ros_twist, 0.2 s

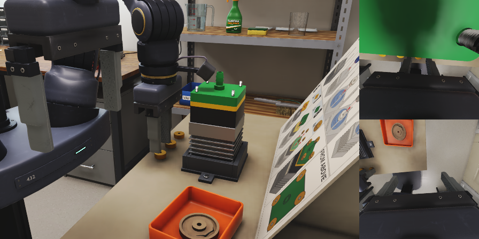R 450 -190 176, 0 0 -100, 9 -100 0, 110. L 409 45 37, 0 0 -100, 9 -100 0, 34. Camera 691 -430 301, -42 83 -37, 89 46 0

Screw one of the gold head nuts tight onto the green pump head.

right_twist: {linear: {x: 0.000, y: 0.000, z: 0.000}, angular: {x: 0.00, y: 0.00, z: 0.00}}
right_gripper: {position: 0.110}
left_twist: {linear: {x: -0.006, y: -0.003, z: -0.051}, angular: {x: 0.00, y: 0.00, z: 0.00}}
left_gripper: {position: 0.034}
